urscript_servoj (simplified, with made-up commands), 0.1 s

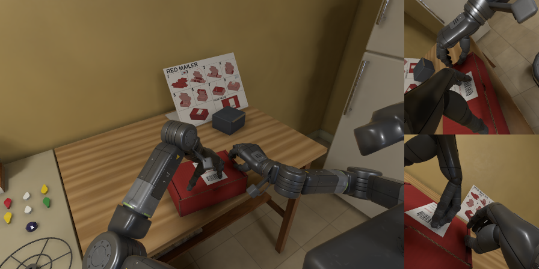R joints 60 24 -68 122 -13 -83 68, 529 -9 939, 66 10 -74, 73 11 67, 14, tips 15 34 124, 21 64 125, 4 63 125, -12 64 121, -27 66 109. L joints 75 36 -51 100 -96 89 158, 491 118 938, 4 14 -99, -22 97 12, 96, tips 15 13 123, 21 -103 125, 5 -113 124, -12 -108 121, -28 -105 102. Torso joints 220. Base. Camera -10 342 1496, 75 -32 -57, -40 -91 -2
right: servoj([1.0385, 0.4193, -1.1927, 2.1378, -0.2225, -1.4510, 1.1796])
right: rq_move(217)
right: set_thumb([0.015, 0.034, 0.124])
right: set_index([0.021, 0.064, 0.125])
right: set_middle([0.004, 0.063, 0.125])
right: set_ring([-0.012, 0.064, 0.121])
right: set_little([-0.027, 0.066, 0.109])
left: servoj([1.3125, 0.6267, -0.8818, 1.7419, -1.6724, 1.5572, 2.7502])
left: rq_move(0)
left: set_thumb([0.015, 0.013, 0.123])
left: set_index([0.021, -0.103, 0.125])
left: set_middle([0.005, -0.113, 0.124])
left: set_ring([-0.012, -0.108, 0.121])
left: set_little([-0.028, -0.105, 0.102])
set_torso([0.220])
set_base([0.000, 0.000, 0.0000])

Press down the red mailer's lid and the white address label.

right: servoj([1.0346, 0.4180, -1.1983, 2.1304, -0.2259, -1.4479, 1.1819])
right: rq_move(181)
right: set_thumb([0.016, 0.020, 0.126])
right: set_middle([0.004, 0.064, 0.125])
right: set_ring([-0.012, 0.063, 0.121])
left: servoj([1.2977, 0.6890, -0.8622, 1.7431, -1.6384, 1.5747, 2.6973])
left: set_index([0.022, -0.108, 0.123])
left: set_middle([0.005, -0.110, 0.125])
set_base([0.000, 0.000, 0.0002])
